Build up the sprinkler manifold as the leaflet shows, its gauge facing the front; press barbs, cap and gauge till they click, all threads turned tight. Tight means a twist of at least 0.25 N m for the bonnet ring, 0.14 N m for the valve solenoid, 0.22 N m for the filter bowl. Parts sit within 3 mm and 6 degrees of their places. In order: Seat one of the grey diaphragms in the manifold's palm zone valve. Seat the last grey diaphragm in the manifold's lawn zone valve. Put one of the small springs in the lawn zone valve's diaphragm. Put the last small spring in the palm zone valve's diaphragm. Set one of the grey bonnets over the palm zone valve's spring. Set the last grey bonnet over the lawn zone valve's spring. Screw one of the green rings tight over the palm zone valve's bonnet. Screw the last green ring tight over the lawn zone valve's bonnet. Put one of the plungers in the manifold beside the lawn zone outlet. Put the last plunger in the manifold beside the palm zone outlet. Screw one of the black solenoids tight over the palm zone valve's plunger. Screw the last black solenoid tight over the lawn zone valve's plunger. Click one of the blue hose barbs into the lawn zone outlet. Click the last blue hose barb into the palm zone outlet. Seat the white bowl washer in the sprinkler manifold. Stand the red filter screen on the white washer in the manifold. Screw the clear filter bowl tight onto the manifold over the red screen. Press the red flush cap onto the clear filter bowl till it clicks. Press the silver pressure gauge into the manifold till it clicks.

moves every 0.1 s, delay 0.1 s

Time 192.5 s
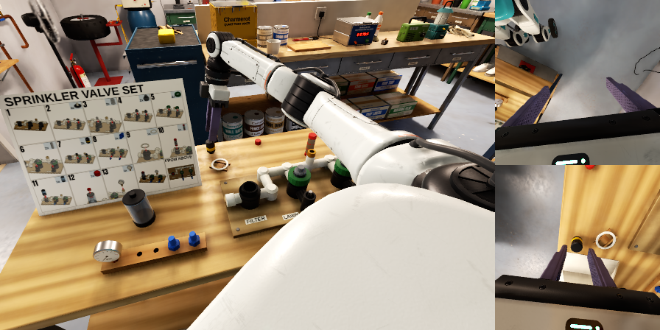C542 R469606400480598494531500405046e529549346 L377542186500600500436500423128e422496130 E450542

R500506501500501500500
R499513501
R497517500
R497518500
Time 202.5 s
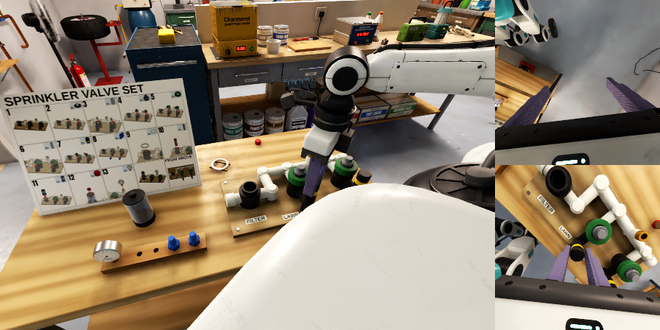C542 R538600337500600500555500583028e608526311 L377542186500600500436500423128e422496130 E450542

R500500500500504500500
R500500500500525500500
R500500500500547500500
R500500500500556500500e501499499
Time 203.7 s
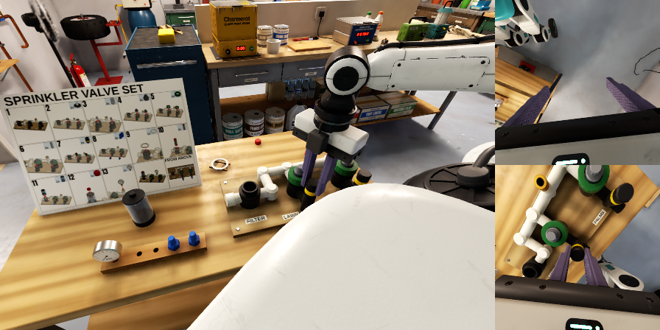C542 R538600337500600500551500414028e607522310 L377542186500600500436500423128e422496130 E450542

R499500500500558500500e499499501
R499500501501558500500
R499500501500558500500
R500500501500558500500
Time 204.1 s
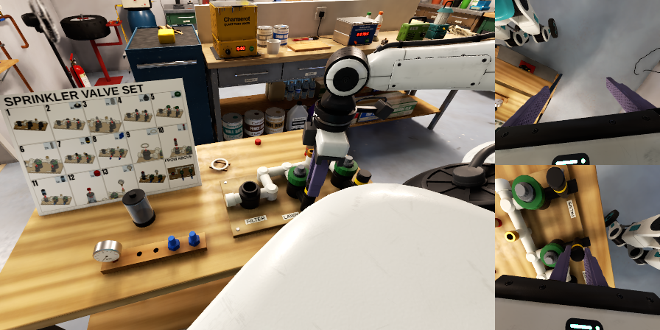C542 R538600337500600500465500406028e607521310 L377542186500600500436500423128e422496130 E450542

R500500501500558499500e499498501
R500500501500558499500
R500500501500558500500
R500500501500558500500
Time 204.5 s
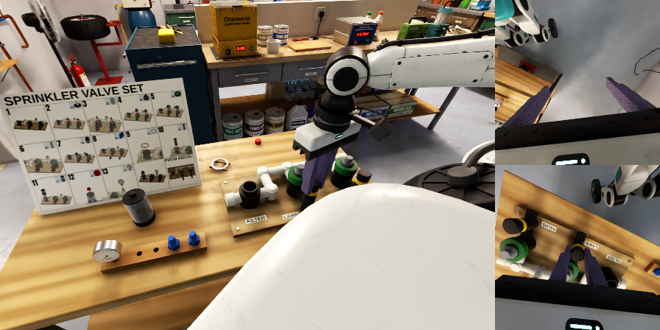C542 R538600337500600500405500468028e607519309 L377542186500600500436500423128e422496130 E450542

R500500501500557499500e499498502
R500500501500557500500
R500500501500558500500
R500500501500558500500e497497501
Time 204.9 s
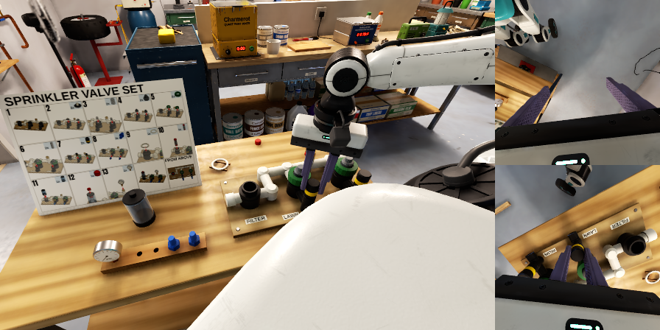C542 R538600337500600500415500553028e606517309 L377542186500600500436500423128e422496130 E450542

R500500501500558500500
R500500501500558500500
R500500501500554500500
R500500501500533500500e500499500
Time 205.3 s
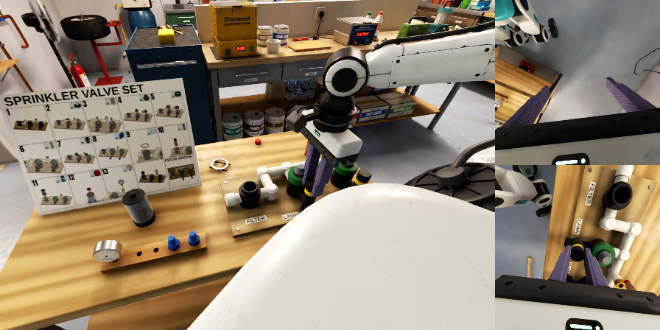C542 R538600337500600500477500597028e605515309 L377542186500600500436500423128e422496130 E450542

R500500501500512500500
hold
hold
R500500500500499500511
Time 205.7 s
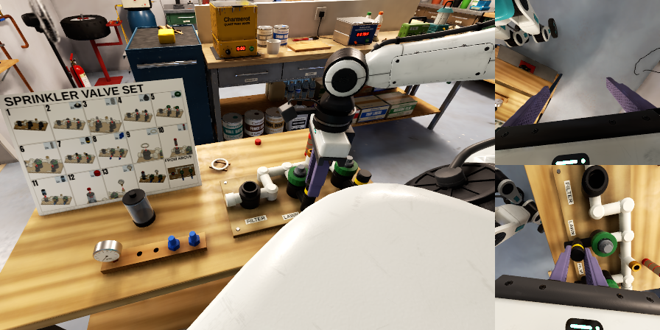C542 R538600337500600500507500600028e605515309 L377542186500600500436500423128e422496130 E450542

hold
hold
hold
hold
hold
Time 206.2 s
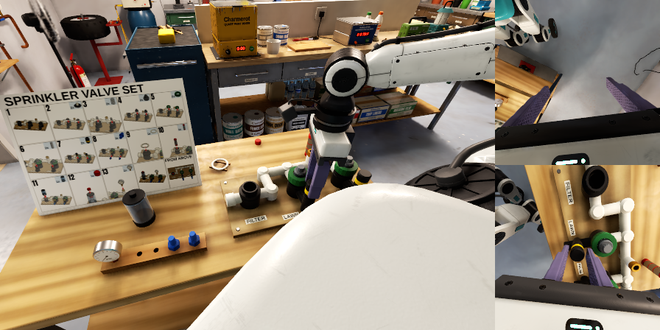C542 R538600337500600500506500600039e605515309 L377542186500600500436500423128e422496130 E450542

R500500500500496500500
R500500500500475500500
R500500500500453500500
R500500500500444500500
